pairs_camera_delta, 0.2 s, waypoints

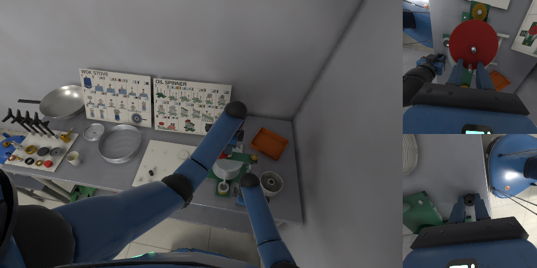R 181 314 924, 0 58 81, -24 79 -57, 24. L 115 58 840, 0 59 81, 18 -79 58, 32. Base. Camera 951, 0 -58 -81

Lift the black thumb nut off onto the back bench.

R: position x=+0 y=+0 z=+0 grip=+11 | L: position x=+0 y=+0 z=+0 grip=-32 | base forward=+0 left=+0 turn_left=+0.0
